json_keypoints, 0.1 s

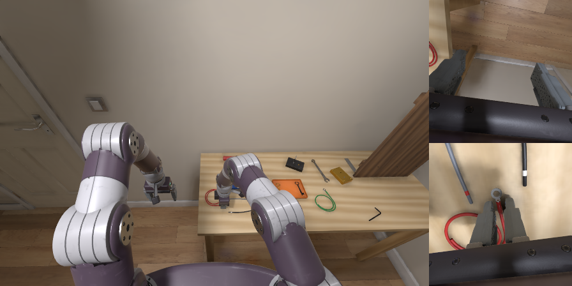R 483 -52 15, -1 0 -100, -100 0 1, 16. L 435 220 184, 0 0 -100, 0 100 0, 94. Base. Camera 26 0 911, 72 -1 -70, -1 -100 0
{"right": {"points": [484.1, -51.6, 135.3, 501.1, -52.0, 15.2, 465.0, -52.0, 15.5]}, "left": {"points": [434.9, 219.6, 303.8, 434.7, 276.5, 183.8, 434.7, 162.5, 183.9]}, "base": [0.0, 0.0, 0.000]}

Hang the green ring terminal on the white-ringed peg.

{"right": {"points": [483.5, -51.3, 132.7, 500.9, -51.6, 12.6, 464.7, -51.6, 12.8]}, "left": {"points": [434.7, 219.5, 303.8, 434.6, 276.5, 183.8, 434.6, 162.5, 183.8]}, "base": [0.1, -0.2, 0.000]}
